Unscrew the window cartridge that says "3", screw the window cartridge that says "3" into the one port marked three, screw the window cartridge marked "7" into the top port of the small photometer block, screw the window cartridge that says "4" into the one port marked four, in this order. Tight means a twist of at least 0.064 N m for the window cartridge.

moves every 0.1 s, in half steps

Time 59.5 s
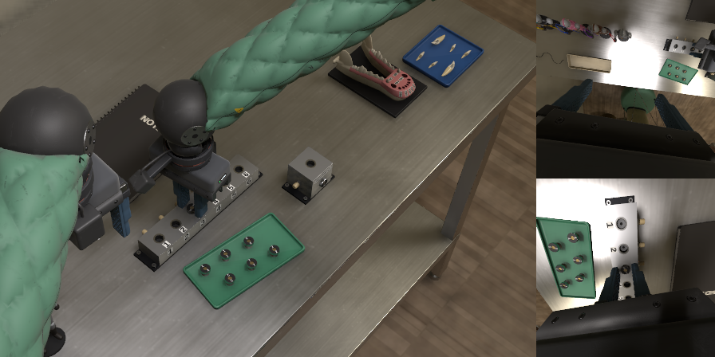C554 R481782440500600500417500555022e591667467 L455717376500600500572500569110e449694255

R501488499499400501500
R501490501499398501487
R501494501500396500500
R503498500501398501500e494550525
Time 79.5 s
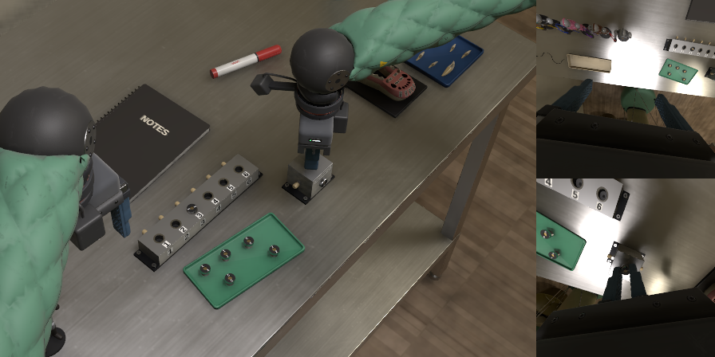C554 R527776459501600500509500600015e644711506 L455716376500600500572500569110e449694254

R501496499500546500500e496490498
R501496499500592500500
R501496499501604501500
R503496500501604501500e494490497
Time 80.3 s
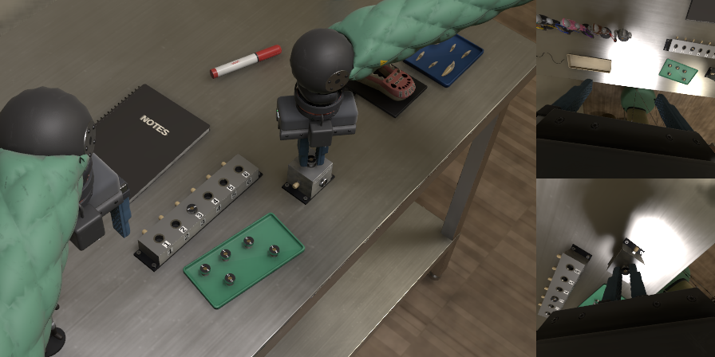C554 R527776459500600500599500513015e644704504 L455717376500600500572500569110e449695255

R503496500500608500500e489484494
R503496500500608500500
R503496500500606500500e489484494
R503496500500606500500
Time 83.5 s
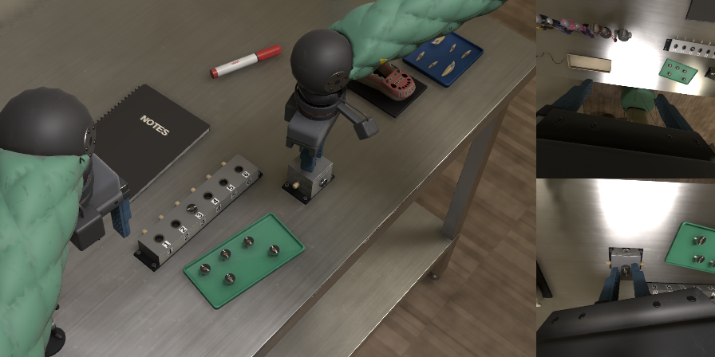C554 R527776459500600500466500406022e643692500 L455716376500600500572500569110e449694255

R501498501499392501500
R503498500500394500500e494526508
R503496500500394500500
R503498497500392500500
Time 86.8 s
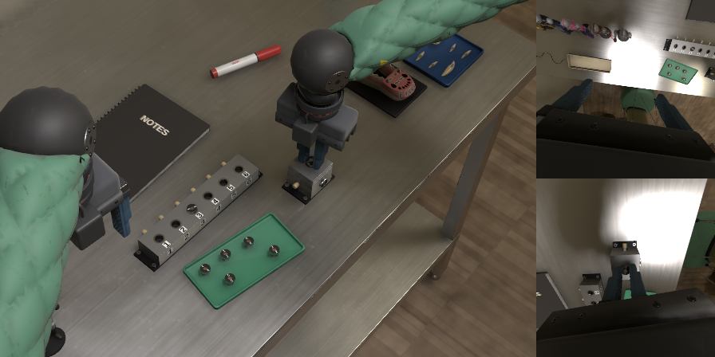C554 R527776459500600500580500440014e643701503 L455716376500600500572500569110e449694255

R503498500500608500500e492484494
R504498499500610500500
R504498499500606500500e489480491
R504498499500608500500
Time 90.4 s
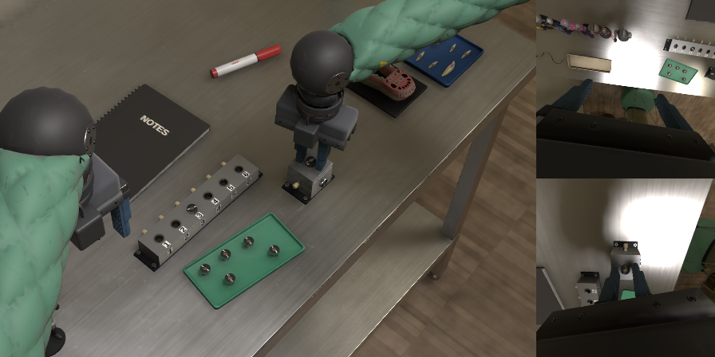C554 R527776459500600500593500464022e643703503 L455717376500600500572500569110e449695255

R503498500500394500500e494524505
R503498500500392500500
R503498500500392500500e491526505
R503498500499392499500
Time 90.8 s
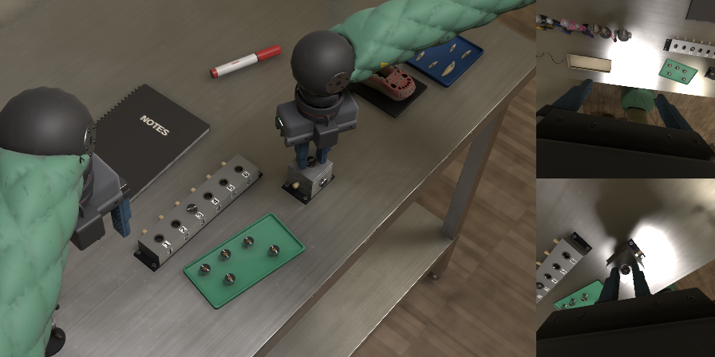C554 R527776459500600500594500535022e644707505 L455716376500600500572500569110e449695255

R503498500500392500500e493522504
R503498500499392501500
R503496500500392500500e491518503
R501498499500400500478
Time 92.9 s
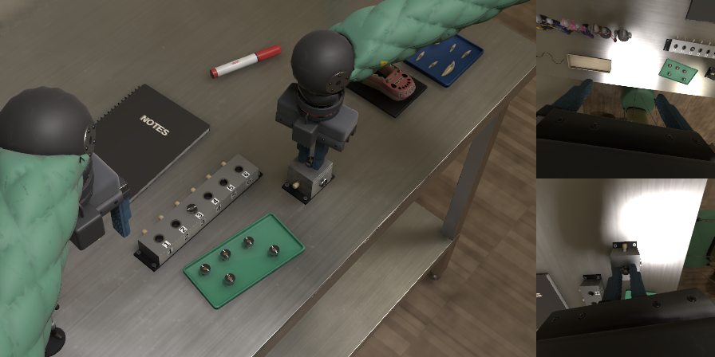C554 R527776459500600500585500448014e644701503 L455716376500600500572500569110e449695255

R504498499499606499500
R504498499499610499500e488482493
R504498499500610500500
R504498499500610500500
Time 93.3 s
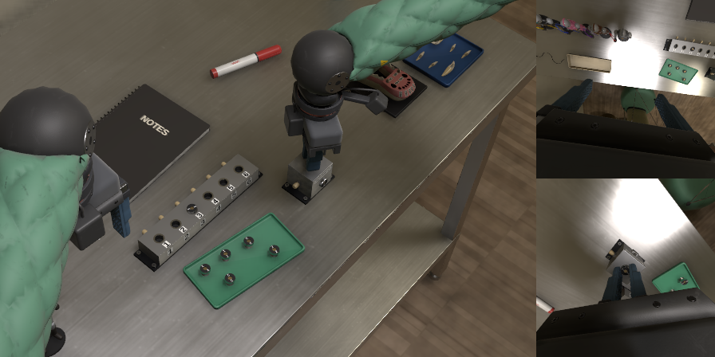C554 R527777459499600500510500400014e644696502 L455716376500600500572500569110e449695255

R504498499499608499500e486480491
R504498499499606499500
R504498499499610499500
R504498499499608499500e485478490
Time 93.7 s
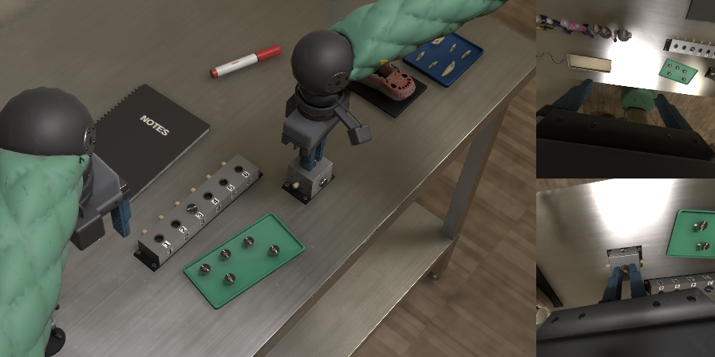C554 R527777459500600500433500426014e643691500 L455716376500600500572500569110e449695255

R504498499499608499500
R504498499501608499500
R504498499501608499500e482476487
R504498499500606500500
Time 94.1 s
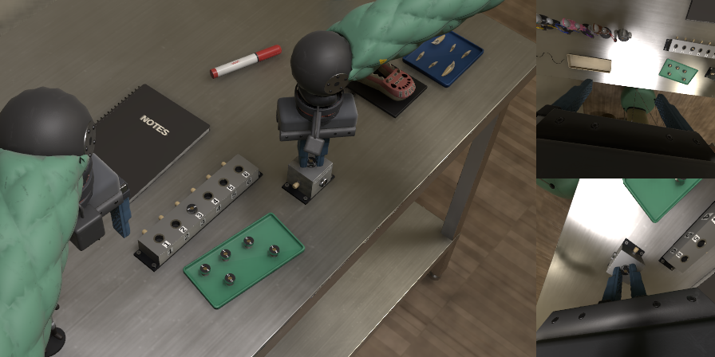C554 R527777459500600500401500489014e642684497 L455717376500600500572500569110e449695255

R504498499499608499500e484474485
R504498499499600499510
R503498497500564500508
R501498499500522500500
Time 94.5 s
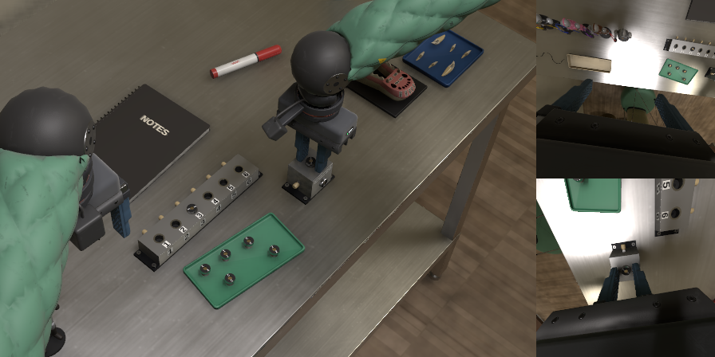C554 R527777459500600500422500562024e641679494 L455716376500600500572500569110e449695255

R501496501500504500500
R503496500500492500500
R503498500500454500500
R503498500500412500500e492536515
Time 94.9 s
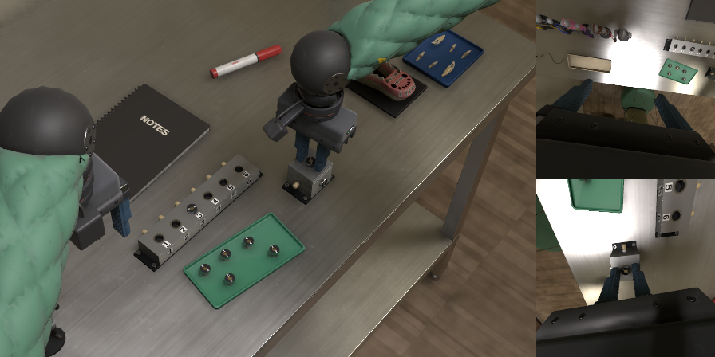C554 R527777459500600500418500557022e641680495 L455716376500600500572500569110e449695255

R503498500500396500500
R503498500499394501500e495536515
R503498500499392501500
R503496500501390501500
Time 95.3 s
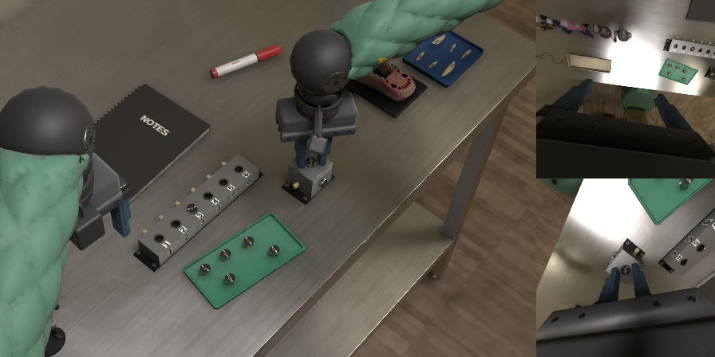C554 R527777459500600499404500473022e642687498 L455716376500600500572500569110e449694255

R504498499501390501500e494534511
R503498500500392500500
R501496499500392500500
R503498500500392500500e493532510
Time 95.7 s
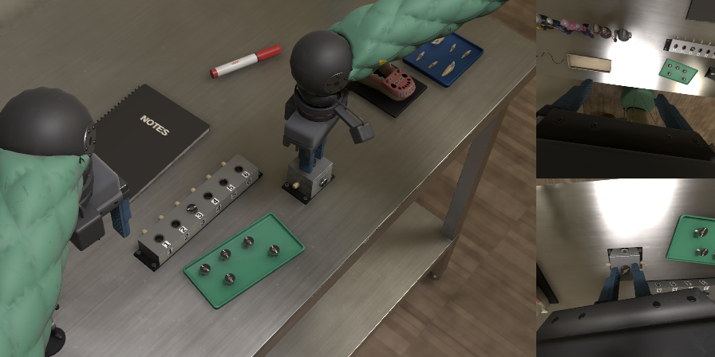C554 R527776459500600500456500410022e643693501 L455716376500600500572500569110e449695255

R503498500499392501500
R503498500499390501500e494528508
R503500500500390500500
R501496499500392500500
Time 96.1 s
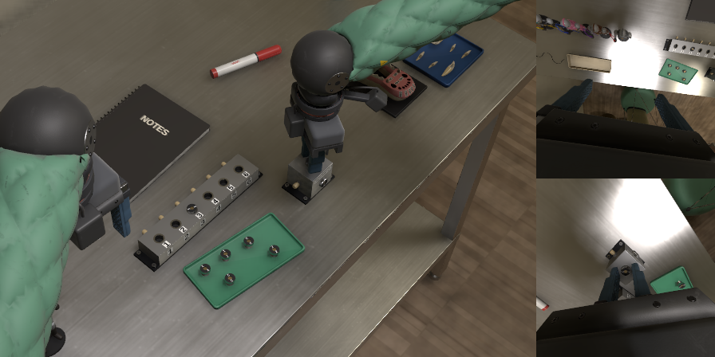C554 R527777459500600500527500404022e643698502 L455716376500600500572500569110e449694255

R503498500500392500500e493528507
R503498500499392501500
R503498500499392501500e491526505
R503498500500392500500
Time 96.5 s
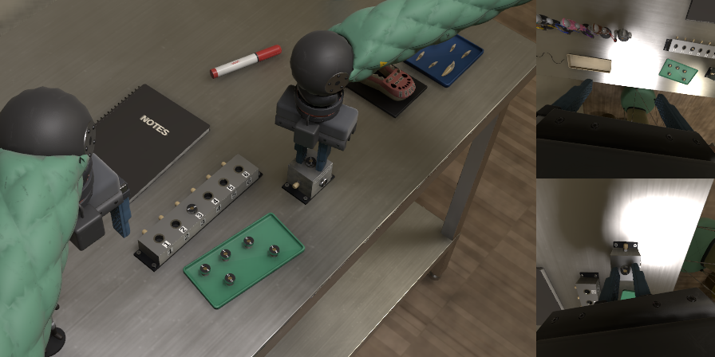C554 R527777459500600499589499455022e644703504 L455716376500600500572500569110e449695255

R503496500501392501500e490524504
R503498500500392500500
R503498500500392500500e493520504
R503498500500392500500
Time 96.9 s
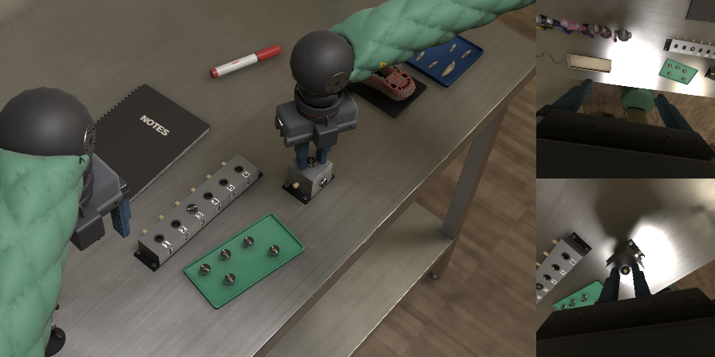C554 R527777459500600500590500544022e644707505 L455716376500600500572500569110e449695255

R501498499500390500500
R501498499499392501500e493524504
R503498500500390500500
R503496500500400500478e491518503
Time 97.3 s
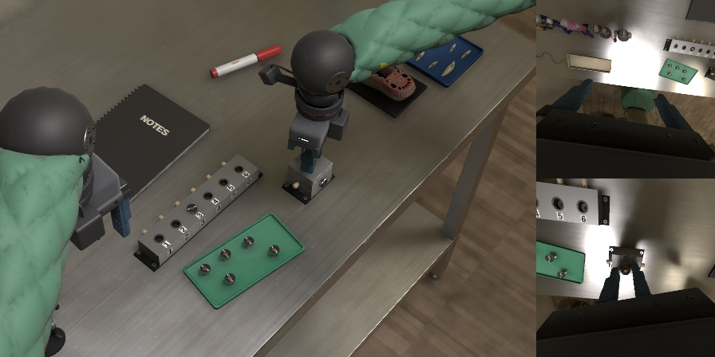C554 R527777459500600500538500593022e644711505 L455716376500600500572500569110e449695255

R501498499500436500500
R503498500
hold
R504498499500500500500
hold
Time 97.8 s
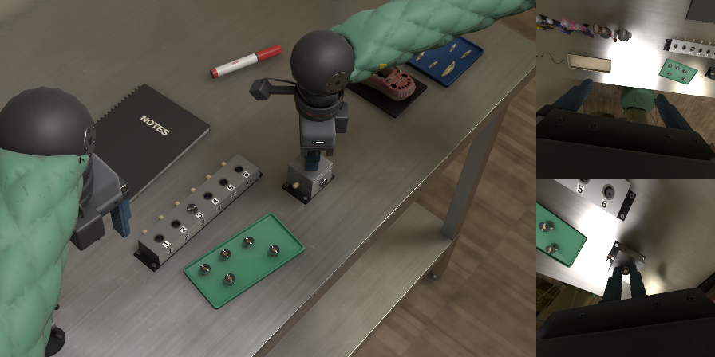C554 R527777459500600500500500600015e644712506 L455716376500600500572500569110e449695255

hold
R504498499500546500500
R504498499500592500500e492492497
R504498499500608500500
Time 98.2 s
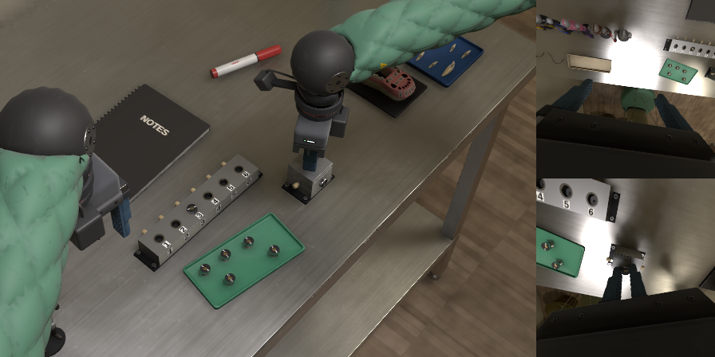C554 R527777459500600500532500595015e644711505 L455717376500600500572500569110e449695255

R504498499500612500500e490486495
R504498499500610500500
R504498499499610499500e490486495
R504498499499608499500
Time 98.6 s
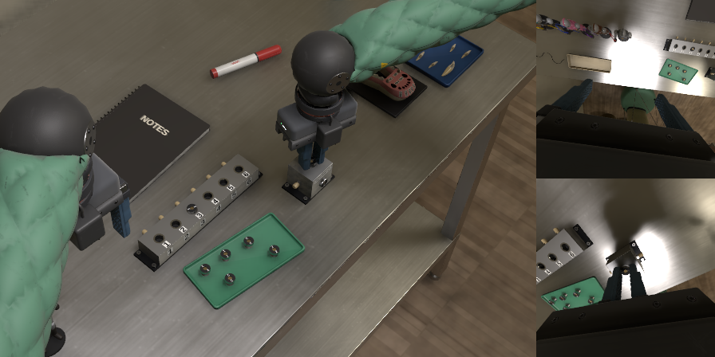C554 R527777459500600500587500549015e644707505 L455716376500600500572500569110e449695255

R504498499500612500500
R504498499500610500500e489486494
R504498499499608499500
R504498499499610499500e489484494
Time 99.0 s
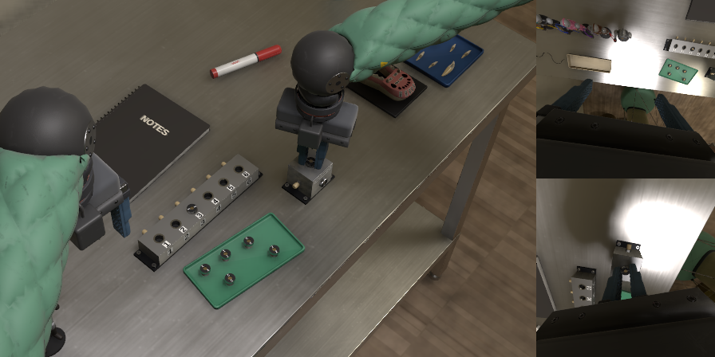C554 R527777459500600500591500459015e644703504 L455716376500600500572500569110e449695255

R504498499500612500500
R504498499501608499500
R504498499499608499500e485484492
R504498499500610500500
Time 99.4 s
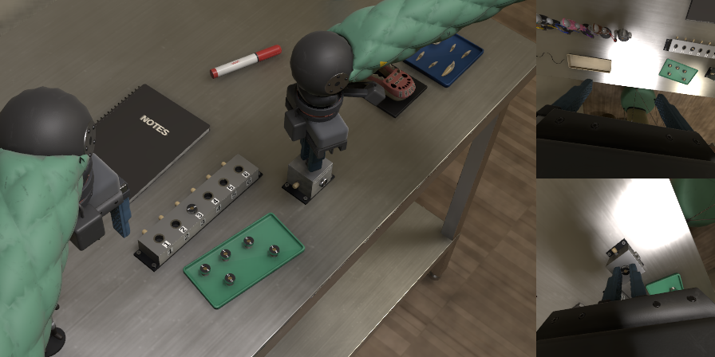C554 R527777459500600500531500405015e643698502 L455716376500600500572500569110e449695255

R504498499500612500500e488482493
R504498499500612500500
R504498499499610499500e486480491
R504498499499608499500
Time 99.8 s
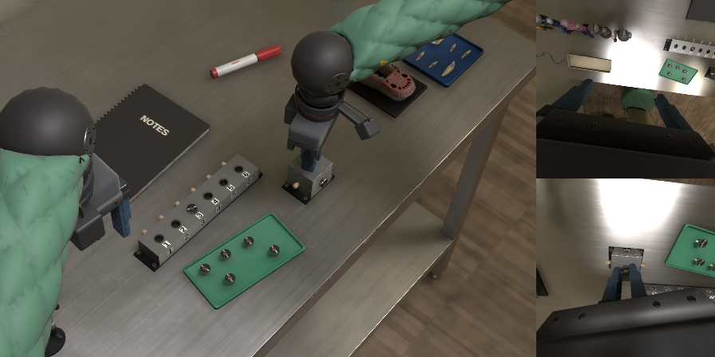C554 R527777459500600500451500413015e643693501 L455716376500600500572500569110e449694255

R504498499500610500500
R504498499500612500500e486476488
R504498499499608499500
R504498499499610499500
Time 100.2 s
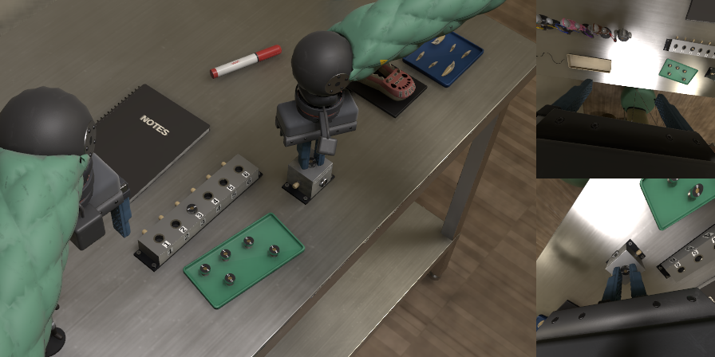C554 R527777459500600500402500479015e642687498 L455716376500600500572500569110e449695255

R504498499500608500500e484472485
R504498499501608499500
R504498499499600499510
R504498499499564499507
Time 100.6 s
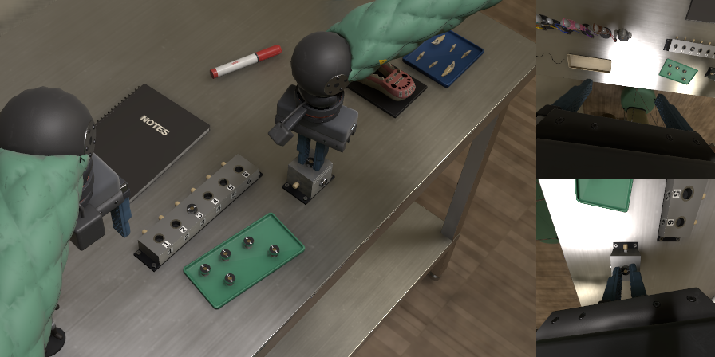C554 R527777459500600500417500555015e641680495 L455717376500600500572500569110e449695255

hold
R501496499500504500500
R500496500500494500500
R503492500500456500500
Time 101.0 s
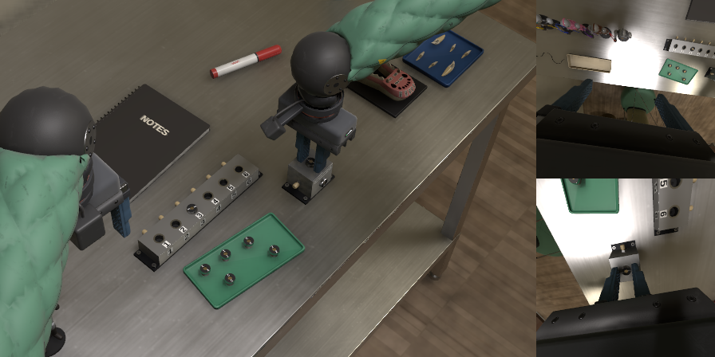C554 R527777459500600500421500562022e641679495 L455716376500600500572500569110e449694255

R503488500500416500500e498528513
R503488500500400500500e495530513
R503490500499396501487e497534514
R503494500499394501500e497536514
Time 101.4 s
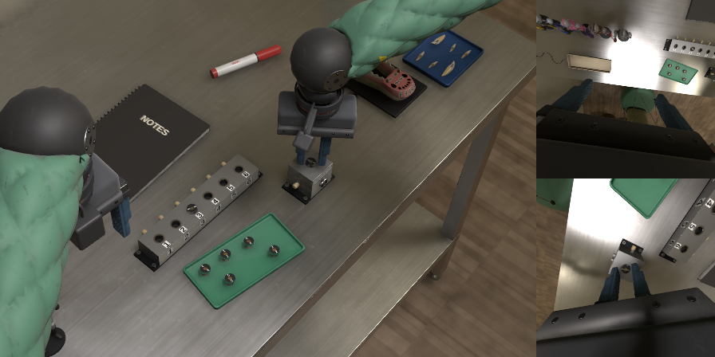C554 R527775459500600500400500495022e642685497 L455716376500600500572500569110e449694255

R503498500500396500500
R503500500500396500500
R503498500501396501500e494532511
R503498500501396501500
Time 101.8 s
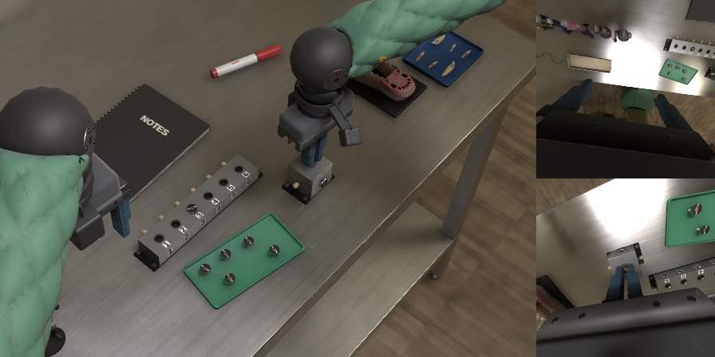C554 R527775459501600500426500432007e643691500 L455716376500600500572500569110e449695255

R501496499499394501500e493530510
R503500500500396500500
R503498500500396500500
R503500500500398500500e490528507
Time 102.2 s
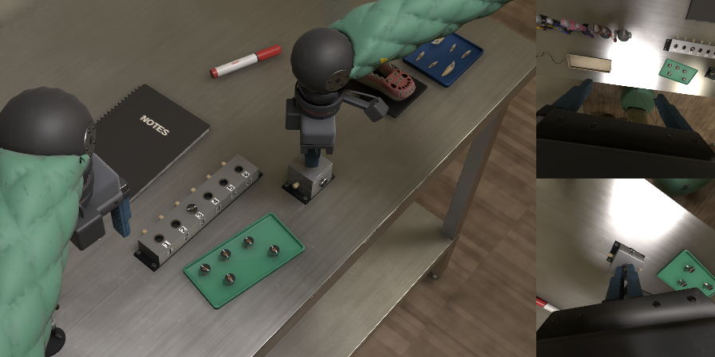C554 R527775459500600500498500400007e643697502 L455716376500600500572500569110e449695255

R503498500499396501500
R504498499499396501500e491526505
R503498500500394500500
R503496500500394500500
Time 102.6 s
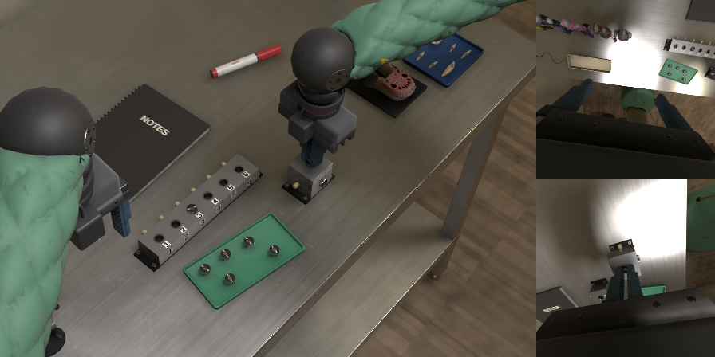C554 R527775459500600500570500429007e644701503 L455716376500600500572500569110e449695255

R503498500500396500500e491526505
R503498500500398500500
R501498499500396500500e491522505
R503500500499394501500
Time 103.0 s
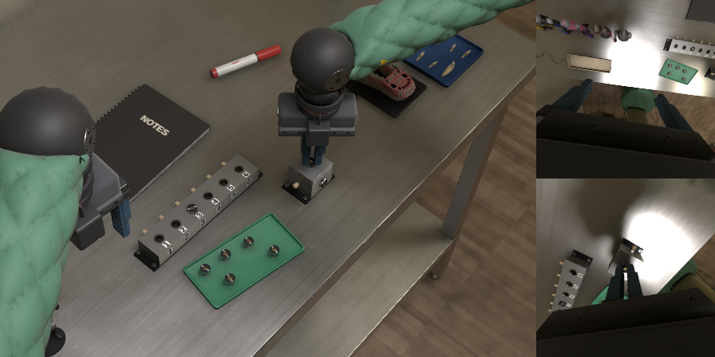C554 R527775459500600500600500501007e644706504 L455716376500600500572500569110e449695255

R503498500499396501500e493522504
R503498500500396500500
R501498499500406500500
R501498499500440500500
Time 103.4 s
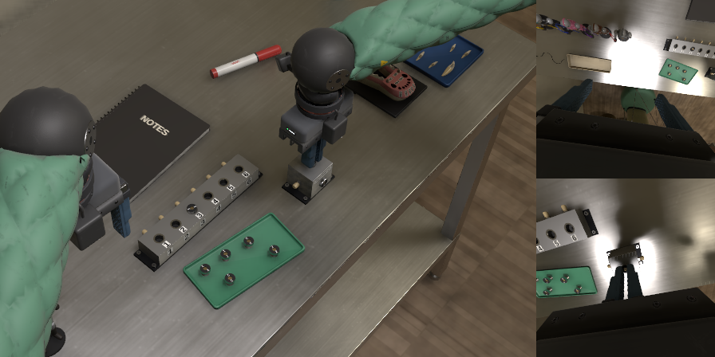C554 R527775459500600500569500572007e644710505 L455716376500600500572500569110e449694255

R503496500500480500500
hold
hold
R501504499
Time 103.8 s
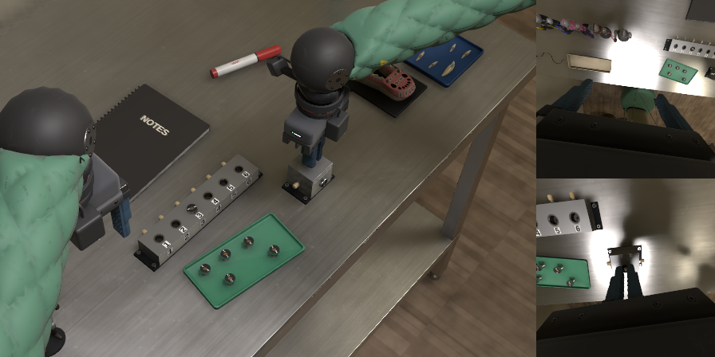C554 R527775459500600500556500583007e644711505 L455716376500600500572500569110e449694255

R501510499501508501500e492504500
R503510500501546501500e493498498
R503512500500586500500e489496497
R503512500499606499500e489494497
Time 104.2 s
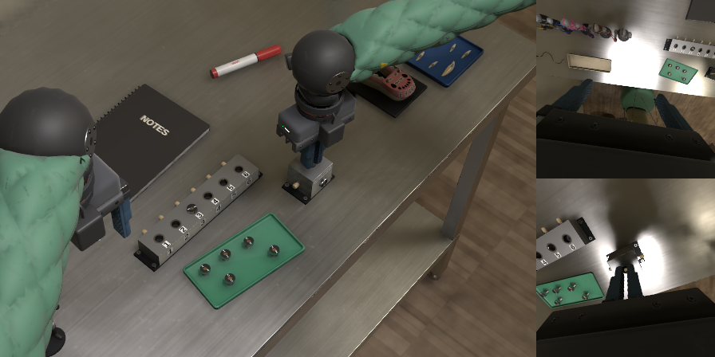C554 R527776459500600500581500559007e644708505 L455716376500600500572500569110e449695255

R503514500499608499500e490498498
R503514500499612501500e493498498
R503514500499612501500e492496497
R506514500500608500500e492494497
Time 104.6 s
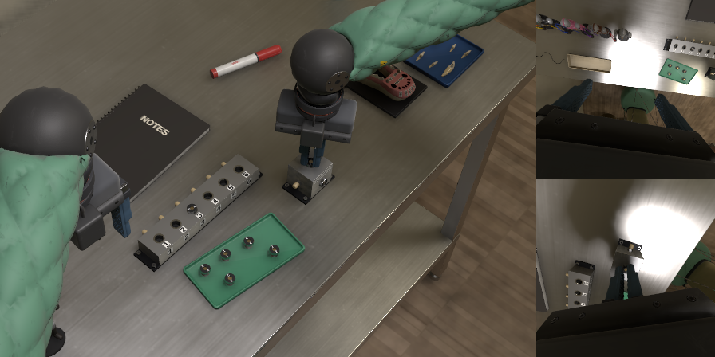C554 R526776459500600500596500471008e643705504 L455717376500600500572500569110e449695255

R504514499500608500500e492494497
R504514499500612500500e492492497
R504514499500610500500e489494497
R504516499500608500500e489494497
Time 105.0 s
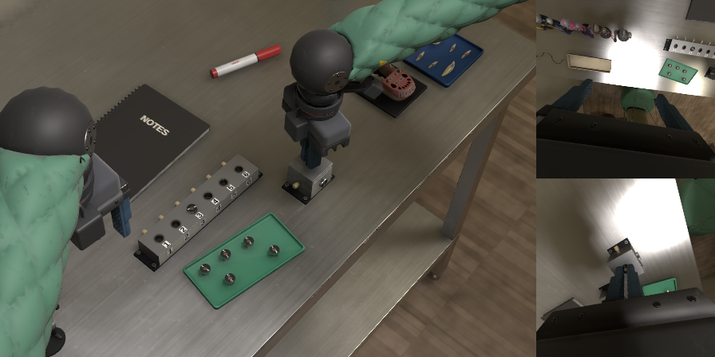C554 R526776459500600500542500409007e643701503 L455716376500600500572500569110e449695255

R504516499500608500500e492492497
R504516499500608500500e492492497
R504516499500608500500e487490495
R504516499500610500500e486488494
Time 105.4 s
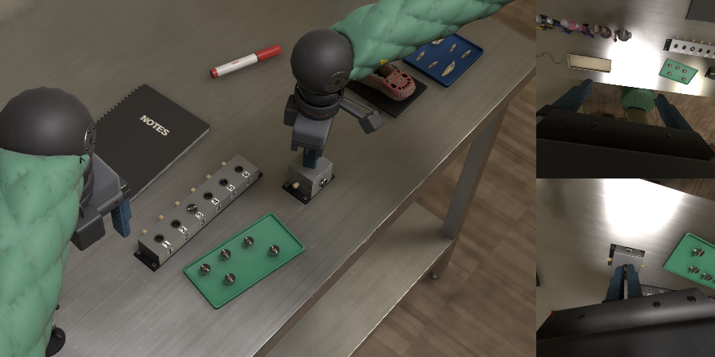C554 R527776459500600500462500407007e643696502 L455716376500600500572500569110e449695255

R503516497500610500500e486488494
R503516497499608499500e486488494
R503516497499608499500e485486492
R503518497500608500500e485486492
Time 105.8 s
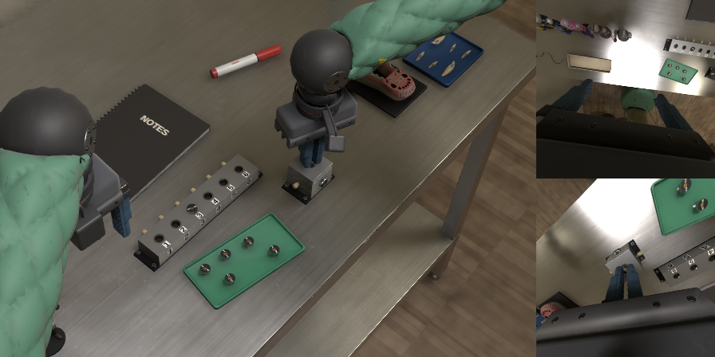C554 R526776459500600500411500455008e642691500 L455716376500600500572500569110e449695255

R506518497500612500500e485486492
R506518497499610499500e485486492
R504518496499612499500e483484491
R503518497500612500500e482484490
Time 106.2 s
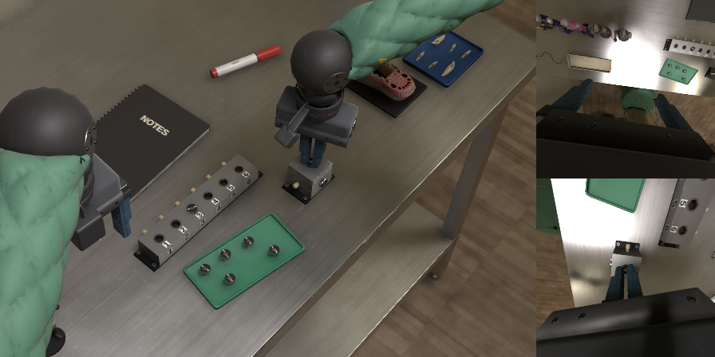C554 R527776459500600500411500545008e642685497 L455716376500600500572500569110e449695255

R504518499500604500500e482484490
R503508500499564501500e488490493
R503498500499524501521e492498497
R503486500
